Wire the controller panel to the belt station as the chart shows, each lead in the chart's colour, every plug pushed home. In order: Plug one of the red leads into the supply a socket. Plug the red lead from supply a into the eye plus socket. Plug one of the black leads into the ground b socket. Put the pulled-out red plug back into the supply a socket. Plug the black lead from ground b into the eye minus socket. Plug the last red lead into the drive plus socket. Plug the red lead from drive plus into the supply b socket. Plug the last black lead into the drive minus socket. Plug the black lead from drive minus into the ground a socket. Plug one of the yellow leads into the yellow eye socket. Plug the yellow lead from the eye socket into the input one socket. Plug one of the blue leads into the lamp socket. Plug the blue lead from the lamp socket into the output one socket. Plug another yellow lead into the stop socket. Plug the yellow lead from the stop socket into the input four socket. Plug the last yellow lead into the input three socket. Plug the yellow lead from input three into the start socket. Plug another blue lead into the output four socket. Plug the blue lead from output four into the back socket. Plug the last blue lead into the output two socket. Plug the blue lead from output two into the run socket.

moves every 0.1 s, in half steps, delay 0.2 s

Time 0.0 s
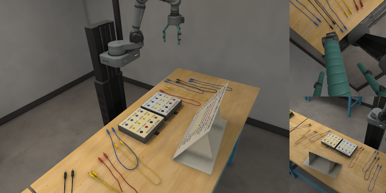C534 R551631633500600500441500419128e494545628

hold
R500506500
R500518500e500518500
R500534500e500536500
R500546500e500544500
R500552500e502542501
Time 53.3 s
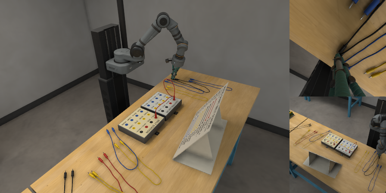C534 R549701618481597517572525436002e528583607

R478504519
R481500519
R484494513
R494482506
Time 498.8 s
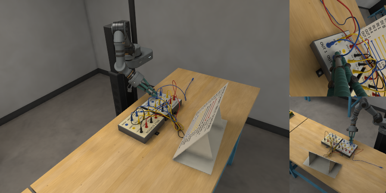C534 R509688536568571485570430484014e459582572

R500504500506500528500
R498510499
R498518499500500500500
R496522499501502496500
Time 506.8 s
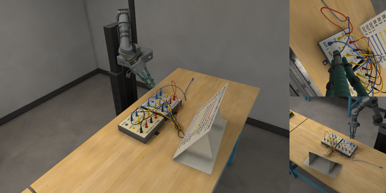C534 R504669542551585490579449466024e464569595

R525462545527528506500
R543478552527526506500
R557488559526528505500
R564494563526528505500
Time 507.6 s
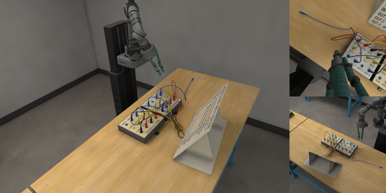C534 R523659566543590502556476421024e476565614

R572506566521530504500
R573516560519530508500
R575530549518532509500
R574544541517530514500
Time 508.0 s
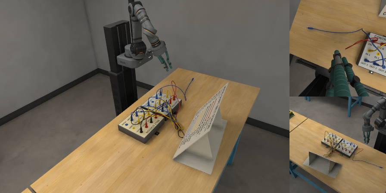C534 R537659578541591506539488409024e482565620

R568550535516530515500
R567550532516530515500
R567550529516530515500
R565550528516530515500
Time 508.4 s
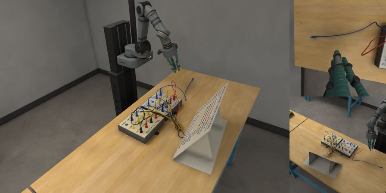C534 R555670588531595510514506401024e501566617

R564548527516528515500
R559546527516528515500
R557544525518528516500
R554542523518528516500
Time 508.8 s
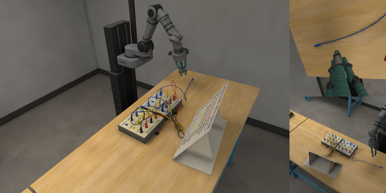C534 R569681594521596517491520402024e520572611

R553542521519528515500
R551540521518526512500
R540530516514520507500
R527520510509514504500
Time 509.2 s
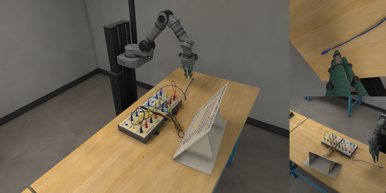C534 R580691599514595528468531410024e535582606

R513508506504508501500
hold
hold
hold
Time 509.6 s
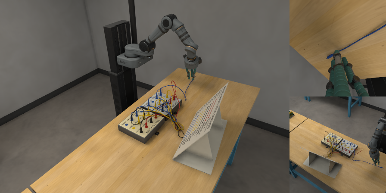C534 R584694600514594531461534414024e539585604

R506506509504500498500
R510512521508502495500
R515516531510502495500
R516520537513502494500
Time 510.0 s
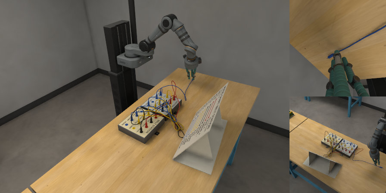C534 R585695602516593534462537416024e539586604

R515522539513502494500
R516522534512502493500
R511522524508500495500
R504522512504500498500
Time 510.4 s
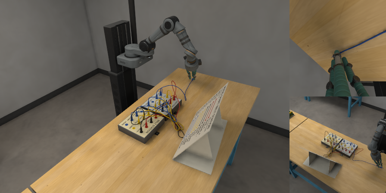C534 R589699611520589542462546420024e543590603

R502516504
R500510500
hold
hold
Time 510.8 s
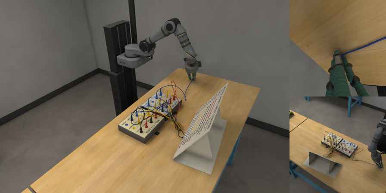C534 R589702612521588544463548421024e544592602

R501506498500500500476
hold
hold
hold
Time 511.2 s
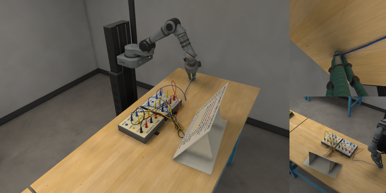C534 R589703612521588544463548421020e544592602

hold
hold
hold
hold
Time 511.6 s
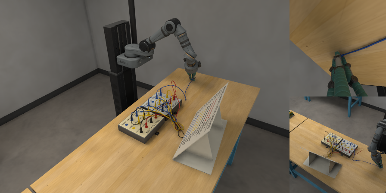C534 R589703612521587544463548421015e544592601

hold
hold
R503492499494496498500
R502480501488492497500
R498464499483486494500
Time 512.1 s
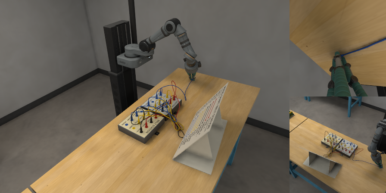C534 R589702612521588543464547420014e544591602

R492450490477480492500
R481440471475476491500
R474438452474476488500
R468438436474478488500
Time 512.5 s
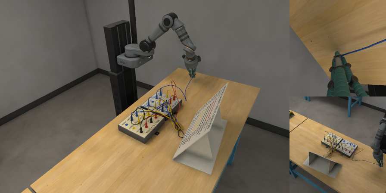C534 R587692609522593530478535409016e537581610

R463436428474478488500
R462434427477480487500
R460436426477480487500
R460436426477480487500
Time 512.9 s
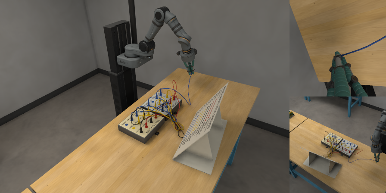C534 R580678594528595516497518402015e523573612

R463436426480480487500
R463440426481482485500
R459446423481482485500
R451458421480482487500e441494481
